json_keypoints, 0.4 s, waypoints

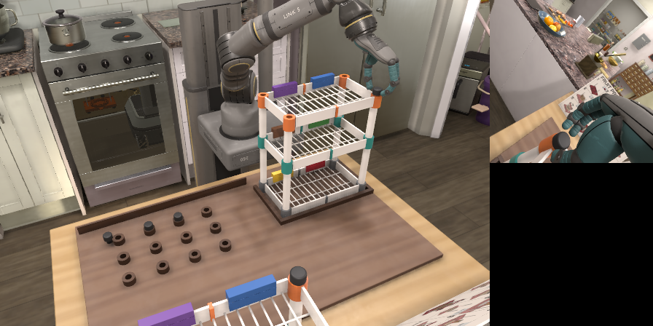R 547 112 298, 1 0 -100, 97 22 1, 27, tips 13 19 104, 20 59 105, 6 59 105. Base. Camera 1145 -474 663, -75 33 -57, 43 90 -3
{"arm": {"points": [545.9, 111.9, 418.1, 524.2, 107.1, 297.8, 570.1, 117.6, 298.4], "thumb": [12.6, 19.3, 104.0], "index": [20.0, 58.8, 105.1], "middle": [5.5, 59.3, 104.7]}, "base": [0.0, 0.0, 0.000]}

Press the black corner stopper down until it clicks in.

{"arm": {"points": [546.3, 111.1, 432.7, 522.4, 105.8, 312.8, 568.7, 116.4, 312.6], "thumb": [12.8, 19.4, 104.1], "index": [20.0, 58.9, 105.1], "middle": [5.5, 59.4, 104.6]}}
